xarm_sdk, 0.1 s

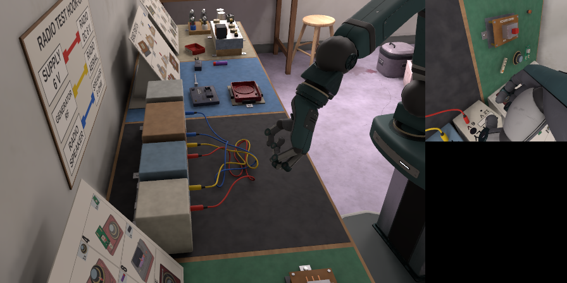R 597 185 192, 65 -38 -66, 11 90 -41, 13, tips 17 27 106, 17 67 108, 7 43 74. Base. Camera 833 772 655, -16 -81 -57, -98 22 -3
arm.set_servo_cartesian([597.1, 185.5, 191.9, -148.0, 39.3, -165.7])
arm.set_gripper_position(116)
arm.move_thumb(17.3, 26.8, 106.3)
arm.move_index(17.4, 66.8, 107.8)
arm.move_middle(6.6, 43.1, 73.9)
base.move(0.0, 0.0, 0.0)

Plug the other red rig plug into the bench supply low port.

finish()
